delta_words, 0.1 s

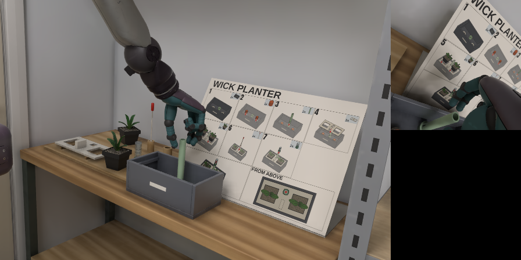R -9 273 892, 6 100 -2, 79 -3 61, 33, tips 15 23 124, 24 70 125, 6 71 125, -10 40 66, -21 39 60. Base. Camera 410, 2 26 96, 100 -7 0

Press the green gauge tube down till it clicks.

R up 33 near 1 tipaway 3 ccw 1 tipright 1t500500500i500500500m500500500r500500500l500500500 B500500500
